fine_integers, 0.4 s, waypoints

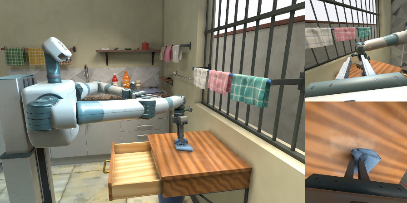R 730 81 844, 3 -17 -98, 16 -97 17, 13. L 612 255 1090, 77 -64 -4, -64 -77 0, 39. Base. Camera 375 -1017 1372, 16 96 -23, 99 -16 -1
73024,8089,84365,29580,2432,205,1284,61223,25541,108970,18619,-6703,17908,3937,0,0,0

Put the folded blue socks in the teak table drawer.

73112,7726,84150,29583,2382,51,644,61269,25532,108942,18632,-6709,17902,3937,-17,-2,0
